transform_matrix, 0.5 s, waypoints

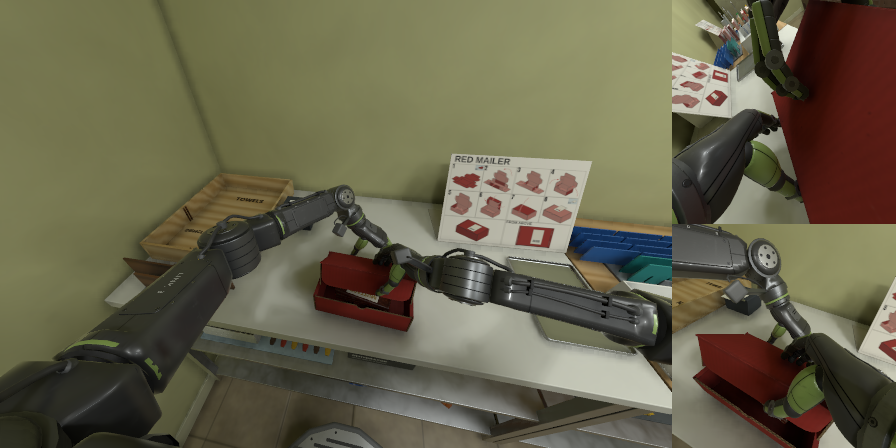R 449 -28 128, 1 48 -88, 99 10 7, 71, tips 16 2 124, 21 85 125, 4 89 125, -13 90 122, -28 89 109. L 557 -8 47, -9 0 -100, 1 100 0, 96, tips 15 12 123, 21 -105 124, 4 -106 126, -13 -107 122, -28 -103 103. Base. Camera 107 15 580, 74 14 -66, 18 -98 0
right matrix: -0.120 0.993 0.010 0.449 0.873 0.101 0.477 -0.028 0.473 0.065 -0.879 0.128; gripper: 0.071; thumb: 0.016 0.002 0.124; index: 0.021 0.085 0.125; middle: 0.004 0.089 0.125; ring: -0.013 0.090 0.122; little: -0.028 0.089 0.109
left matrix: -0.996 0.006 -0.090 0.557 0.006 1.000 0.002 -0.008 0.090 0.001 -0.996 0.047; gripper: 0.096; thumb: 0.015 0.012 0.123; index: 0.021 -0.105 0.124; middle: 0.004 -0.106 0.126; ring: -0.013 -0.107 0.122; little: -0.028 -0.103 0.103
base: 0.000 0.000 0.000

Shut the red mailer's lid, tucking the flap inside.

right matrix: -0.126 0.992 0.019 0.427 0.872 0.101 0.479 -0.027 0.474 0.077 -0.877 0.103; gripper: 0.066; thumb: 0.015 0.006 0.124; index: 0.021 0.084 0.125; middle: 0.004 0.086 0.125; ring: -0.013 0.093 0.121; little: -0.028 0.091 0.109
left matrix: -0.996 -0.006 -0.087 0.557 -0.006 1.000 0.000 -0.008 0.087 0.000 -0.996 0.047; index: 0.021 -0.105 0.125; little: -0.028 -0.104 0.102
